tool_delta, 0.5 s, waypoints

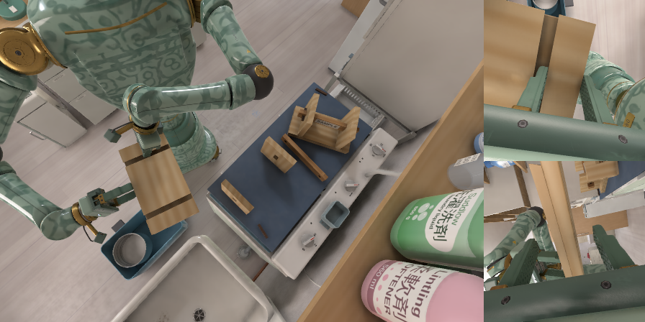R -266 689 114, 89 0 46, 0 100 1, 70. L -247 671 244, -31 94 -15, -46 -1 89, 42. Base. Camera 1776, 7 95 29, 100 -7 0

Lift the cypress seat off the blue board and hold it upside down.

R500498572500500499480 L501499499501500501490 B500501501
